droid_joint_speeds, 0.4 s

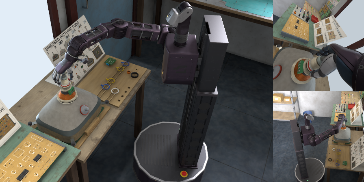R joints 103 -4 -91 51 87 -61 24, 612 157 999, 1 2 -100, 82 57 2, 52, tips 12 7 105, 18 71 106, 3 71 105, -11 72 102, -23 74 92. Torso joints 562. Base. Camera 255 1304 2067, 0 -72 -70, -100 -3 3

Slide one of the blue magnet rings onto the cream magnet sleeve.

[0.19, 0.09, 0.25, -0.05, 0.18, -0.27, -0.32, 0.35, 0.000, 0.000, 0.000, 0.000, 0.000, 0.000, 0.000, 0.000, 0.000, 0.000, 0.000, 0.000, 0.000, 0.000, 0.000, 0.000, 0.000, 0.000, 0.000]
